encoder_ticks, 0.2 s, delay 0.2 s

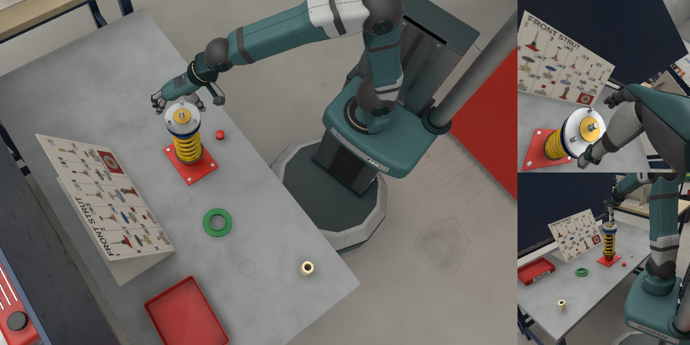R joints 46 10 108 25 0, 446 -377 323, 0 0 -100, 69 -72 0, 96, tips 15 -12 123, 21 106 124, 4 106 125. Torso joints 576. Base. Camera 825 138 1372, -33 -21 -92, -64 77 6
2571,2164,3279,2328,2050,96,15,-12,123,21,106,124,4,106,125,576,0,0,2048

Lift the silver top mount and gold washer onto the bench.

2569,2194,3315,2262,2052,96,15,-12,124,21,106,124,4,106,125,576,0,0,2048
